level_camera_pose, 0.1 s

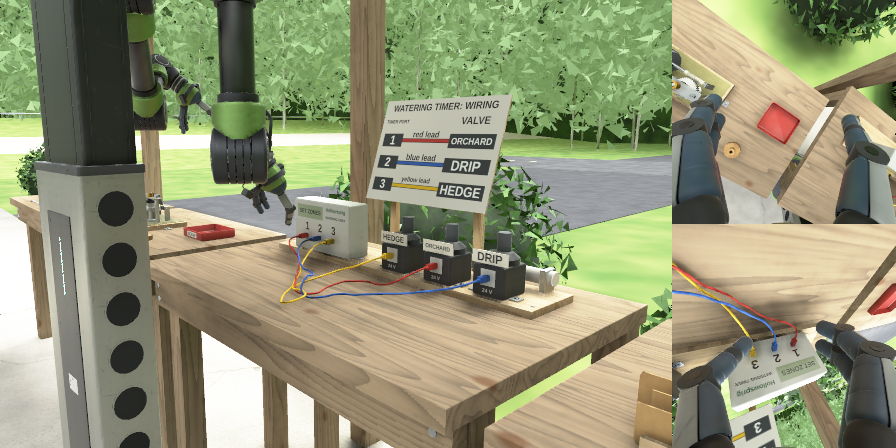R -159 216 1400, 3 83 56, -78 -33 53, 70, tips 0 -44 145, 12 43 147, -12 43 147. L -475 -13 1947, 26 88 39, 93 -12 -35, 126, tips 0 75 145, 12 -74 147, -12 -74 147. Base. Camera 373, 0 17 98, 100 1 0
R460554600503583556422467553070t500500500i500500500m500500500 L381497737526588539593488465126t500500500i500500500m500500500 B500500500

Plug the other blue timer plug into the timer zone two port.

R460555599503583555422467553070 L381497737526588538593488465126
